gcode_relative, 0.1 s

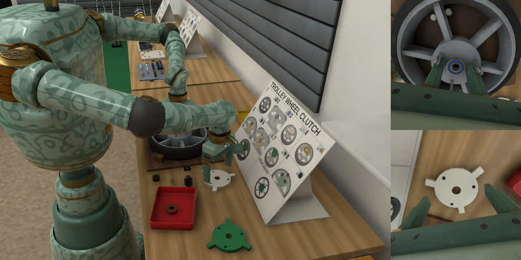R 522 -80 30, -1 0 -100, -62 -78 0, 103. L 375 124 63, 0 -1 -100, 97 -26 0, 41. Base. Camera 504 -908 679, -6 86 -51, 100 6 -1

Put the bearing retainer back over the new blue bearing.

T1 G91 G1 X-0.5 Y-0.5 Z-7.5
T2 G91 G1 X0.0 Y0.0 Z0.0 A0.0 B0.0 C0.0 S48.7
